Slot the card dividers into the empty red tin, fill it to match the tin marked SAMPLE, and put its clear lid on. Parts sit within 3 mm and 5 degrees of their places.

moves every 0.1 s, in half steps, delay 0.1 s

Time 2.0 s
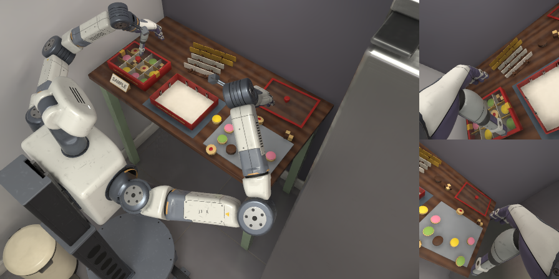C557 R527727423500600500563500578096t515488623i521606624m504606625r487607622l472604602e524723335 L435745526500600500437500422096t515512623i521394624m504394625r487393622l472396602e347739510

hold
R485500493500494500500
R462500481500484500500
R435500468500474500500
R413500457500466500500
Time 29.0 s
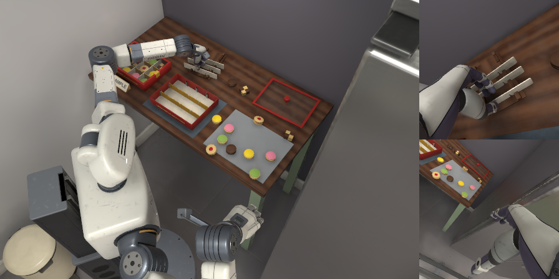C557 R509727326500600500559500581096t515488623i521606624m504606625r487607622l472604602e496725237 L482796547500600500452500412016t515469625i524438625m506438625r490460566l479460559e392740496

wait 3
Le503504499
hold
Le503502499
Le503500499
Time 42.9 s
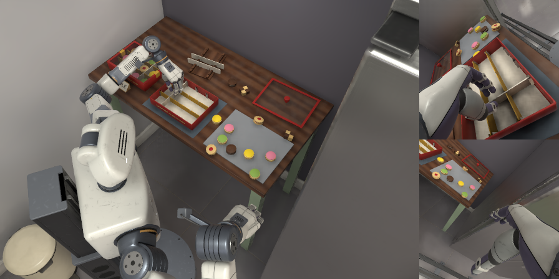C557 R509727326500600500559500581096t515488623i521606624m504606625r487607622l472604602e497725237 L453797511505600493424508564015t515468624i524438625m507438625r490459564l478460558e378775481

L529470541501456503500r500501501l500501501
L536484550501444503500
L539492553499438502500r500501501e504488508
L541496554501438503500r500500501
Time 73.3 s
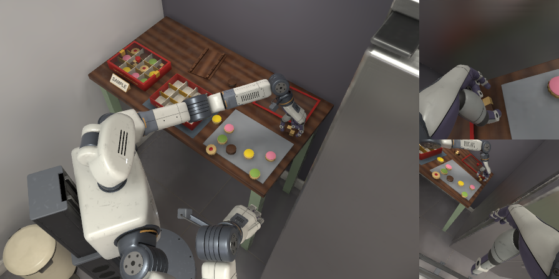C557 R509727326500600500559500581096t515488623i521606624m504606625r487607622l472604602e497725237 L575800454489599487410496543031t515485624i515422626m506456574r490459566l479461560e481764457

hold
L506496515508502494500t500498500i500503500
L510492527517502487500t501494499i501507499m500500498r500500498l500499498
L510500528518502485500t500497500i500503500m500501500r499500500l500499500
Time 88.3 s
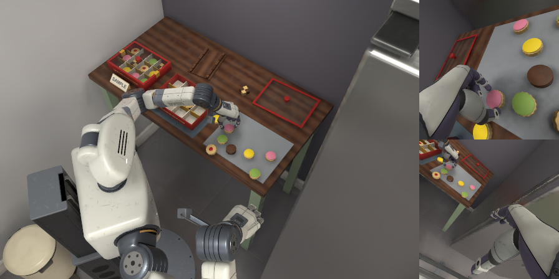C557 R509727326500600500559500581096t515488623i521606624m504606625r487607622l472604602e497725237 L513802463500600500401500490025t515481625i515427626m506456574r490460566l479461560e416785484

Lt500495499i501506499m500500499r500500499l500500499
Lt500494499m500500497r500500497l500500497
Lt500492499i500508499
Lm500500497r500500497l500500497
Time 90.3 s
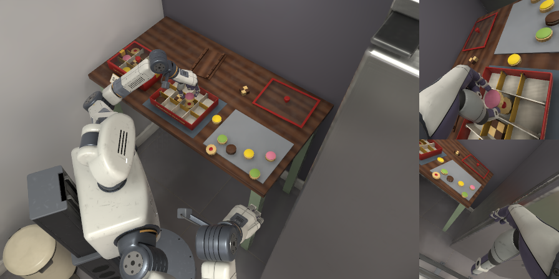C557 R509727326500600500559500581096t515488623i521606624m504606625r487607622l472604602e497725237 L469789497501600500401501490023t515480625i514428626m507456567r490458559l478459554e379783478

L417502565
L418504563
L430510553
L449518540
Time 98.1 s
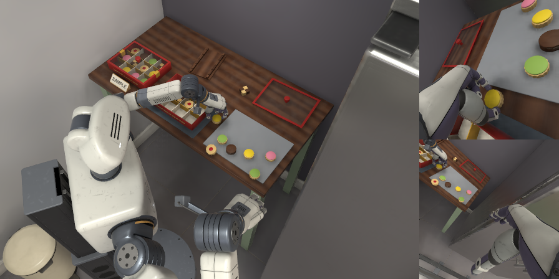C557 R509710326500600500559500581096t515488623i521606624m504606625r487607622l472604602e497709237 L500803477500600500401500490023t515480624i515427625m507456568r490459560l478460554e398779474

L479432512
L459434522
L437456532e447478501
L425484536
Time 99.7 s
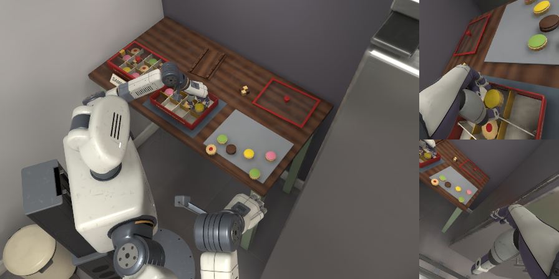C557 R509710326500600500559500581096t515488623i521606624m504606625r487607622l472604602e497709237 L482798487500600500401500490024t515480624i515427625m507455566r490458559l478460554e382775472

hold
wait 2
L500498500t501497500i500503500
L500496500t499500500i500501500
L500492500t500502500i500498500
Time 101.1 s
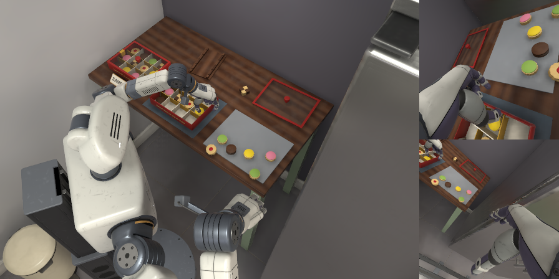C557 R509710326500600500559500581096t515488623i521606624m504606625r487607622l472604602e497709237 L492787472500600501401500490030t515484624i515422625m507457572r490459563l478460556e393772479

L563500411r500500502e597534486
L563500411
L564500409r500501501l501500501
L564500407r500501501
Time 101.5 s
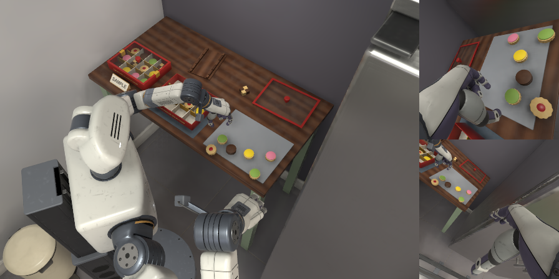C557 R509710326500600500559500581096t515488623i521606624m504606625r487607622l472604602e497709237 L503787456500600501401500490030t515484624i515422625m507457574r490459565l478460558e413779476

L564500409
L563500411l500501501
L563500411
L563500411
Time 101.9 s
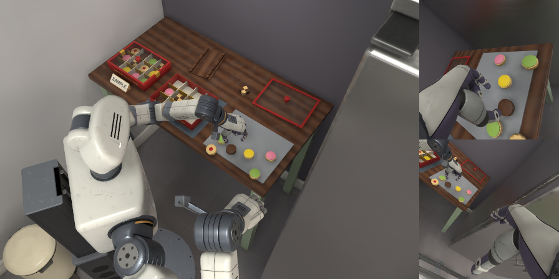C557 R509710326500600500559500581096t515488623i521606624m504606625r487607622l472604602e497709237 L518787434500600501401500490030t515484624i515422625m507457574r490460566l479460559e435784467

L563504411
L559520416
L552538426
L533556452
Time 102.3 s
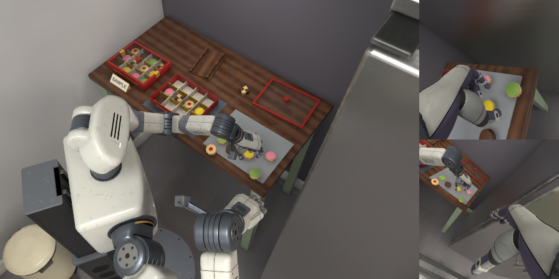C557 R509710326500600500559500581096t515488623i521606624m504606625r487607622l472604602e497709237 L531789415499600501401499490030t515484624i515422625m507457574r490460566l478461560e451786454

L513562481
L501544498
L497518501
hold
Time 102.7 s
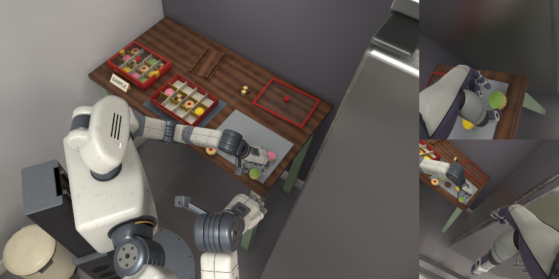C557 R509710326500600500559500581096t515488623i521606624m504606625r487607622l472604602e497709237 L536800409499600501401499490030t515484624i515422625m507457574r490460566l478461560e451789449

R501500498
L502502501t500495500i500505500
L502514501
L500524500498500499500i500505500
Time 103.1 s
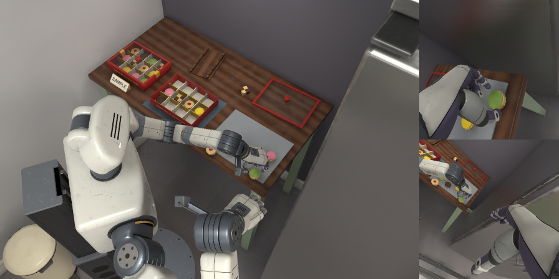C557 R509710326500600500559500581096t515488623i521606624m504606625r487607622l472604602e497709237 L536800409500600501401500490028t515483624i515423625m507457574r490460566l478461560e451789449

L498518499t500497500i500505500
Lt500501500i500501500
Lt500496499i501505499m500500499r500500499l501500499
L500502500t500495499i501506499m500500497r500500497l501500497
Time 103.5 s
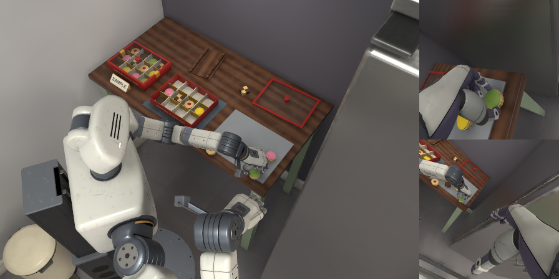C557 R509710326500600500559500581096t515488623i521606624m504606625r487607622l472604602e497709237 L536803409500600500401500490024t515481624i515427625m507457573r490460566l479461559e449790449

Lt500494499
Lm500500497r500500497l500500497
Lm500500497r500500497
Lm500500497r500500497l500499498
L500498500r500499498
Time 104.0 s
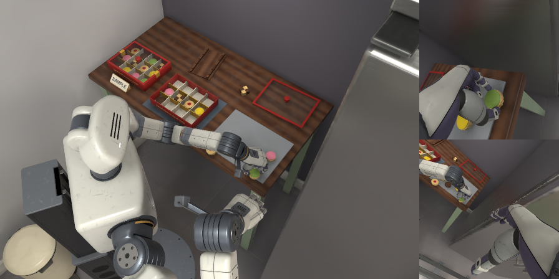C557 R509710326500600500559500581096t515488623i521606624m504606625r487607622l472604602e497709237 L536803409500600500401500490023t515480624i515427625m507457569r490460562l479461556e449790449

L499490502m500499498l500499499
L499464504
L494440513t501495500r499499499l500500499
L475436542
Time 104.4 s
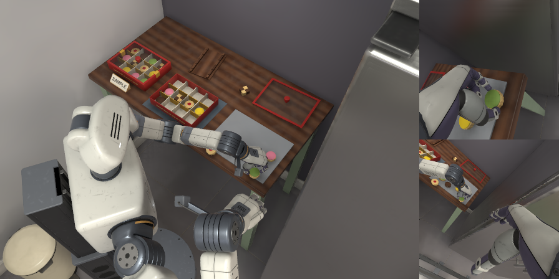C557 R509710326500600500559500581096t515488623i521606624m504606625r487607622l472604602e497709237 L535800409500600500401500490023t515480624i515427625m507456567r490459560l479460554e450789449

L455448580
L441470603
L436488612
L436498612
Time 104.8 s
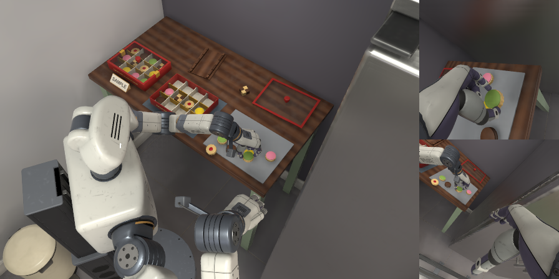C557 R509710326500600500559500581096t515488623i521606624m504606625r487607622l472604602e497709237 L527789424500600500401500490023t516480624i515427625m507456566r490458559l478460554e444786459

L436500612
L436500612
L436500610
L436500612
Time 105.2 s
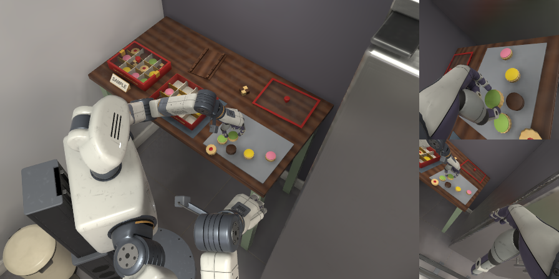C557 R509710326500600500559500581096t515488623i521606624m504606625r487607622l472604602e497709237 L516789444500600500401500490023t516480624i515427625m507456566r490458559l478460554e423782473

L436500610
L435500613
L436500612
L436500612e421466503
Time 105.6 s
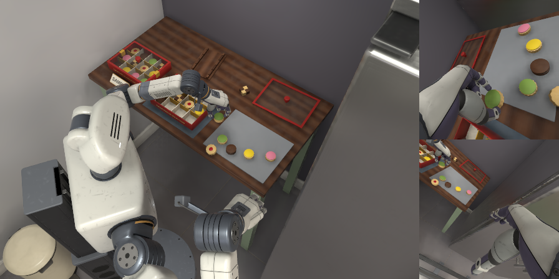C557 R509710326500600500559500581096t515488623i521606624m504606625r487607622l472604602e497709237 L501789471500600500400500490023t516480624i515427625m507456566r490458559l478460554e401772481

L436502610e437482494
L438502610e451490490
L439502608
L451510585
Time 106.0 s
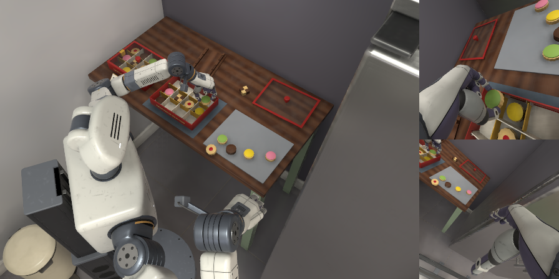C557 R509710326500600500559500581096t515488623i521606624m504606625r487607622l472604602e497709237 L487789494500600499400500490023t516480624i515427625m507456566r490458559l478460554e387767481

L467520556
L485516527
hold
hold
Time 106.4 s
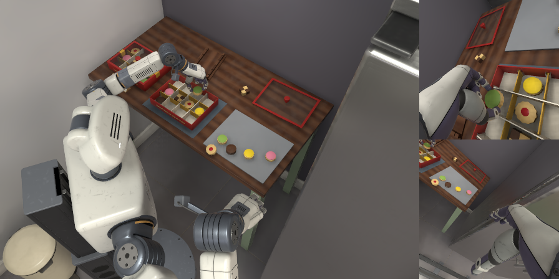C557 R509710326500600500559500581096t515488623i521606624m504606625r487607622l472604602e497709237 L480792507500600499401500490023t516480624i515427625m507456566r490458559l478460554e383767479

hold
L500514500
L500528500
L500536500
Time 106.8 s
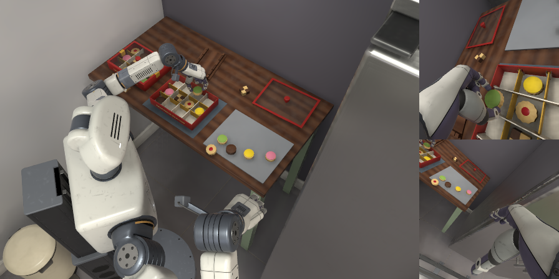C557 R509710326500600500559500581096t515488623i521606624m504606625r487607622l472604602e497709237 L480793508500600500401500490023t516480624i515427625m507456566r490458559l478460554e383767479

L500532500
L500520500
L500508500
hold
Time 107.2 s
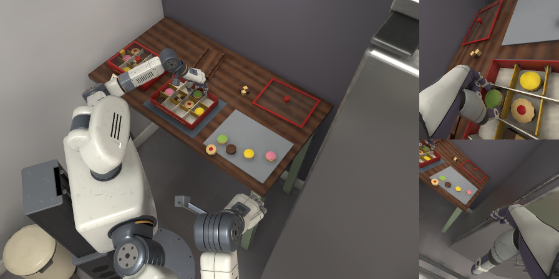C557 R509710326500600500559500581096t515488623i521606624m504606625r487607622l472604602e497709237 L480799508500600500401500490023t516480624i515427625m507456566r490458559l478460554e382770477

hold
L500498500t500496499i500504499
Lt500499500i500501500
L500494500t500501500i500499500
L503486497t500503500i500497500
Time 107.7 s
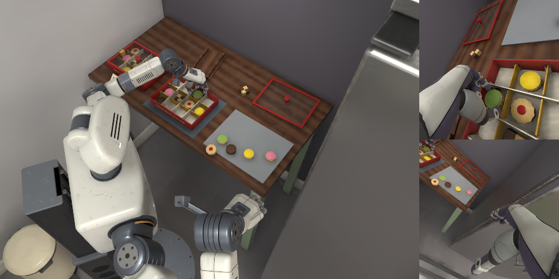C557 R509710326500600500559500581096t515488623i521606624m504606625r487607622l472604602e497709237 L480799508500600500401500490024t516481624i515427625m507456566r490458559l478460554e382770477

L511466487t500504500i500496500
L521452467
L545460435i500498500m500501504r500501503l500501502
L565478404m500500505r500502503l501502503
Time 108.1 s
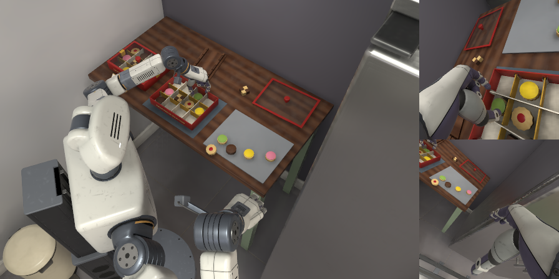C557 R509710326500600500559500581096t515488623i521606624m504606625r487607622l472604602e497709237 L483792503500600500401500490030t515484624i515423625m507456567r490458559l478460554e384768479

L576492390i500499500m500500506r500502503l501502503
L579498389r500501503l501501502e570518511
L579500387l500500502e585534498
L578500385m500500501e597544486
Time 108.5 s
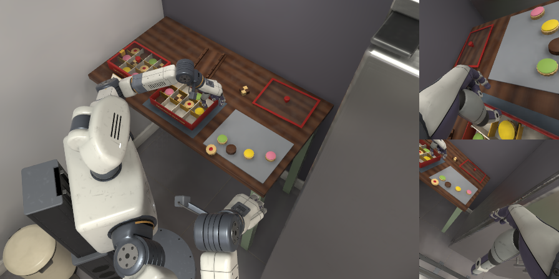C557 R509710326500600500559500581096t515488623i521606624m504606625r487607622l472604602e497709238 L499790480500600500401500490031t515485624i515422625m507456573r490461564l479462557e395768483

L577500388r500499502
L577500387l501499501
L577500387
L577502387
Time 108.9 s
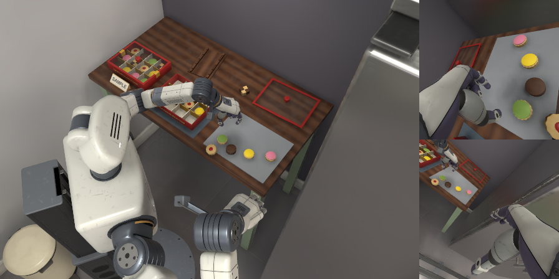C557 R509710326500600500559500581096t515488623i521606624m504606625r487607622l472604602e497709237 L515790456500600500401500490031t515485624i515422625m507456574r490460566l479461559e417777478

L576510390499500497500l500500501
L569522399
L543542432
L521554467
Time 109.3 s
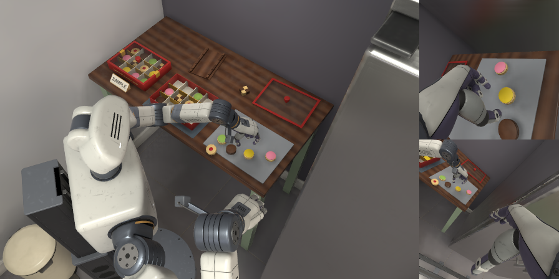C557 R509710326500600500559500581096t515488623i521606624m504606625r487607622l472604602e497709237 L530793434501600500401501490031t515485624i515422625m507456574r490460566l479461560e439784466

L505542491
hold
hold
hold
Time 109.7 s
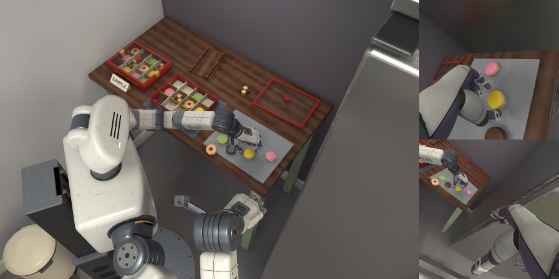C557 R509710326500600500559500581096t515488623i521606624m504606625r487607622l472604602e497709237 L531800431501600499401501490031t515485624i515422625m507456574r490460566l479461560e439786462

L500514500502500501500t500495500i500505500
L499526502
L499520502t500495500i500505500
L500506500499500502500t500496500i500505500
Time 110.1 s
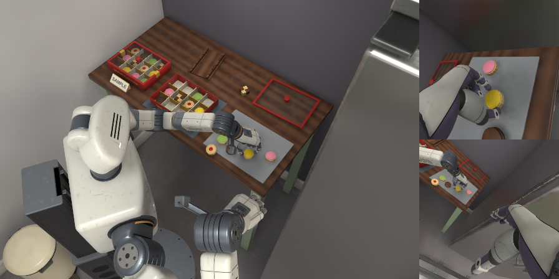C557 R509710326500600500559500581096t515488623i521606624m504606625r487607622l472604602e497709237 L531803432501600500401501490025t516481624i515426625m507456574r490460566l479461560e438787462

Lt499498500i500503500
Lt500495499i501505499m500500498r500500497l500500498
Lm500500497l501500497
Lt500493499i500507499m500500497r500500497
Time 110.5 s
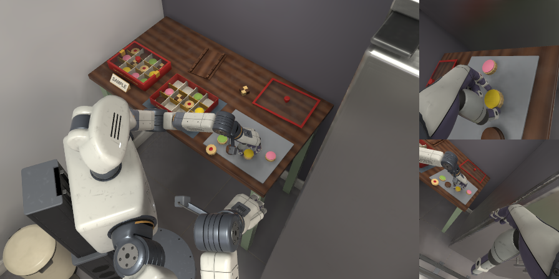C557 R509710326500600500559500581096t515488623i521606624m504606625r487607622l472604602e497709237 L531803431500600500401500490024t515480624i515427625m507456573r490460564l479461559e438787462

Lm500500497r500500497l501499497
Lm500500497r500500497
L500496500i501506499m500500497
L499490502m500500497r500499498l500499498
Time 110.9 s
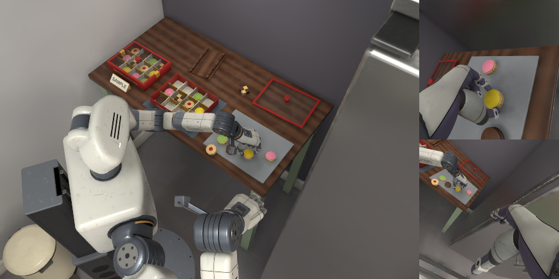C557 R509710326500600500559500581096t515488623i521606624m504606625r487607622l472604602e497709237 L531803431500600500401500490023t515480624i514427625m507456569r490460561l479460555e438787462

L497464503
L488438511
L458434532
L424448557
